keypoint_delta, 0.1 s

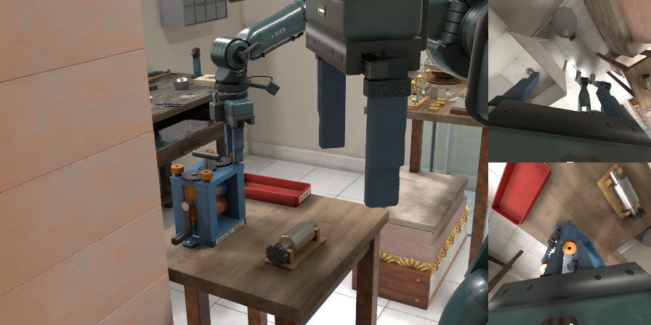R -37 396 1127, 0 100 0, 40 0 -92, 25. L 74 147 399, 0 100 0, -12 0 99, 110. Base. Camera 561, -2 35 94, 100 4 0

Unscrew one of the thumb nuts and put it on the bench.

R500500500505500473495500525 L500500500
